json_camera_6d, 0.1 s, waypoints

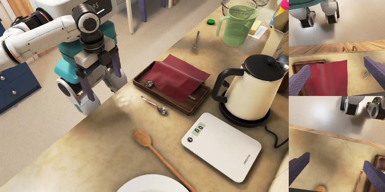R -141 -39 752, 5 64 76, 60 -63 49, 128. L 40 -355 873, 5 64 76, 60 -63 49, 128. Base. Camera 672, -5 -64 -77
{"right": {"position": [-0.141, -0.039, 0.752], "rotation": [-0.801, -0.431, 0.415, 0.596, -0.634, 0.493], "gripper": 0.128}, "left": {"position": [0.040, -0.355, 0.873], "rotation": [-0.801, -0.431, 0.415, 0.596, -0.633, 0.494], "gripper": 0.128}, "base": [0.000, 0.000, 0.000]}

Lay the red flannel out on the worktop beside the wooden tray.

{"right": {"position": [-0.141, -0.037, 0.751], "rotation": [-0.801, -0.433, 0.412, 0.596, -0.635, 0.492], "gripper": 0.128}, "left": {"position": [0.040, -0.352, 0.872], "rotation": [-0.802, -0.433, 0.412, 0.596, -0.635, 0.492], "gripper": 0.128}, "base": [0.065, -0.005, -0.175]}
